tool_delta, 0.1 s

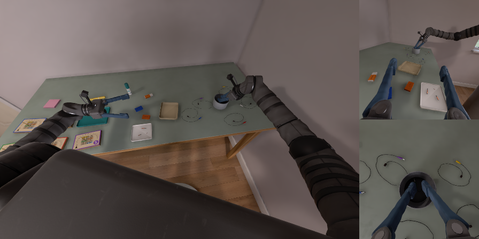R 284 580 584, -26 84 47, 71 -17 69, 16. L -282 477 428, 97 7 21, 21 2 -98, 124. Camera 636, 0 82 58, 100 0 0

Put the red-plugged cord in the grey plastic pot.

R507504442503499505500 L500500500
